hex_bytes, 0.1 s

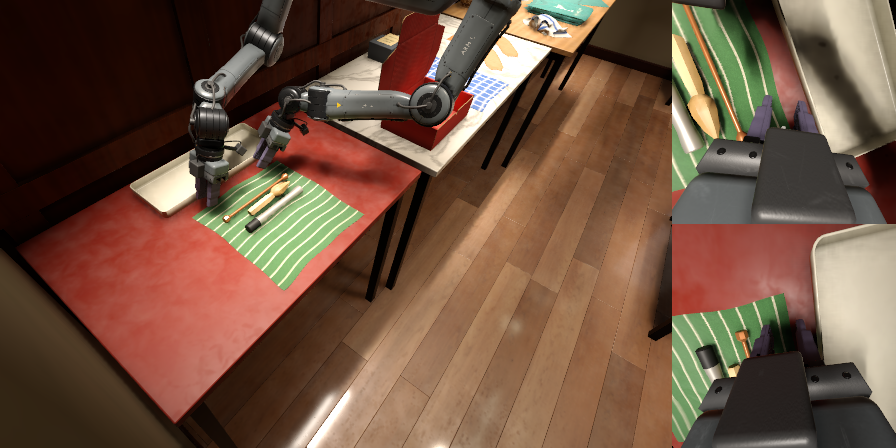R -302 704 692, -19 95 -24, -79 0 61, 34. L -181 699 854, -49 85 -20, -38 0 92, 34. Base. Camera 746, 5 75 66, 100 -6 0

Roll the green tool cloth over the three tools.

7E47FF866800800800A457C3801864800800800A47800800800
